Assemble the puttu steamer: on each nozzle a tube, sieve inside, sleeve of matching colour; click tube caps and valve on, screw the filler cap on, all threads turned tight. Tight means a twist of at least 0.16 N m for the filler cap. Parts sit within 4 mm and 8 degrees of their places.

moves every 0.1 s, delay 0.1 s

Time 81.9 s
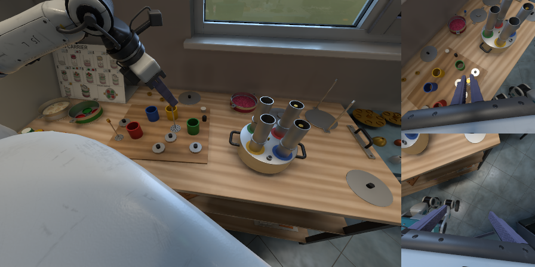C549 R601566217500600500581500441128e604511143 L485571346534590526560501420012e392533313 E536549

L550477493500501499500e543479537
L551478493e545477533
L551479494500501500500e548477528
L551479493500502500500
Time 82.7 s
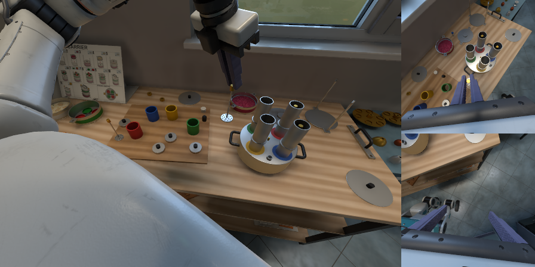C549 R601566217500600500581500441128e604511143 L530552339535590525558500419012e436515334 E536549

L530489496
L518493497
L508497499
hold
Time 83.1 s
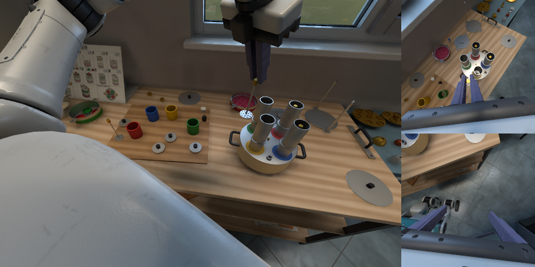C549 R601566217500600500581500441128e604511143 L539549338535590525558500418012e445512335 E536549

hold
L500500500
hold
L500500500
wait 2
L509497499
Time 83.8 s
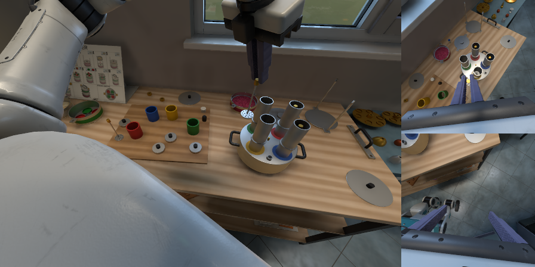C549 R601566217500600500581500441128e604511143 L539549338536590525558500418012e445512335 E536549

L520494497e518491498
L531493495
L535496495
L527504496
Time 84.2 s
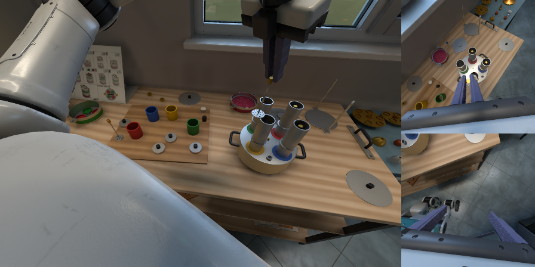C549 R601567217500600500581500441128e604511143 L551547336535590525558500418012e457508333 E536549

L515511498
L506514499
L501516500
L500524500
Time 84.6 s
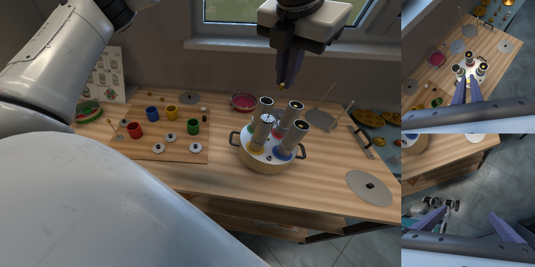C549 R601567217500600500581500441128e604511143 L555553336536590526558500418012e460511334 E536549

L500533500
L500539500
L499542500
L499539500
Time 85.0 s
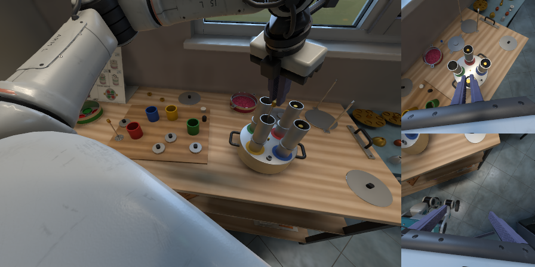C549 R601567217500600500581500441128e604511143 L555569336535590526558500418012e459518336 E536549

L500533500
L500523500e499506501
L500513500e497503501
L500505499
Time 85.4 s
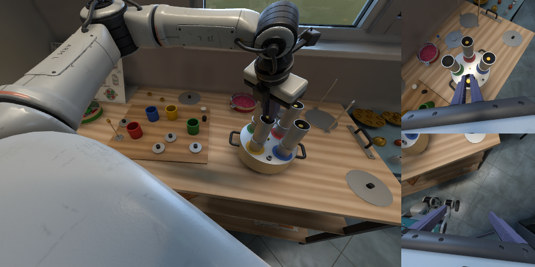C549 R601566217500600500581500441128e604511143 L555580336536590526558500418012e458522337 E536549

hold
hold
hold
L500500500500501500510
L500500500500501500504
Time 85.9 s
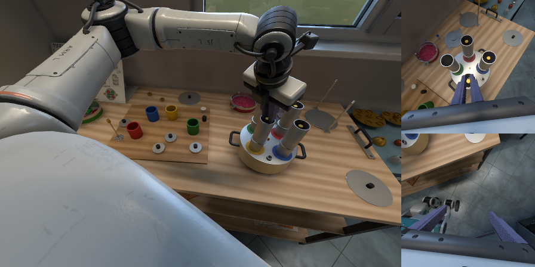C549 R601566217500600500581500441128e604511143 L555581335536590525557500418012e458523337 E536549

hold
hold
hold
hold
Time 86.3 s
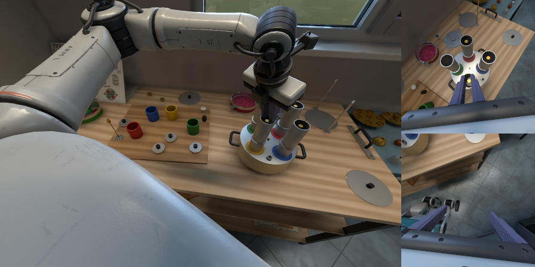C549 R601566217500600500581500441128e604511143 L555581335536590525557500418016e458523337 E536549

L500496501
L499489501
L492485501500499500514
L480487504500498500500
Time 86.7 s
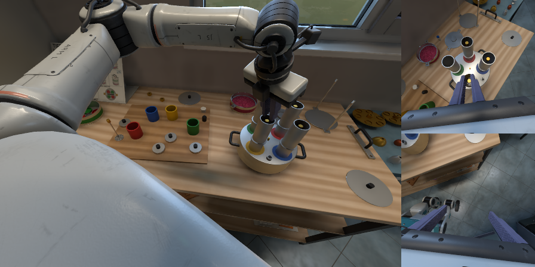C549 R601566217500600500581500441128e604511143 L554577336536590525558500418016e457521337 E536549

L465492507500498500500
L453497509499498500500
L446500510499497500500
L444502510500497500500
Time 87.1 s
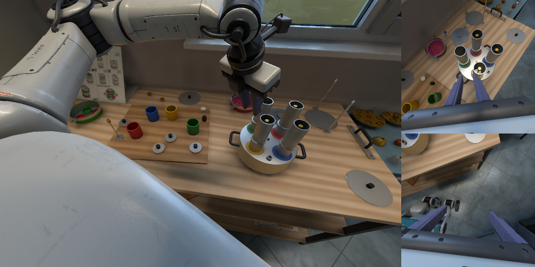C549 R601566217500600500581500441128e604511143 L535575340535590526561499420030e438523336 E536549

L445504510500497501500e444505487
L445505510500497501500
L445505510500497501500
L445506511500497501500
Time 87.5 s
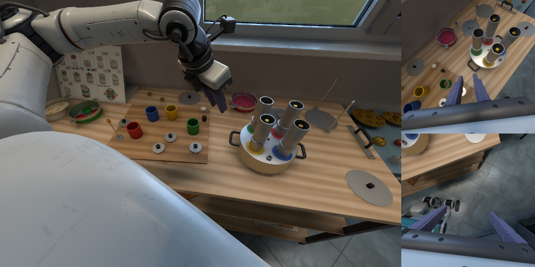C549 R601566217500600500581500441128e604511143 L510576344534590528564500423030e413527329 E536549

L445506511499497501500
L445506510499497500500
L445506510500497500500
L445506510500497501500
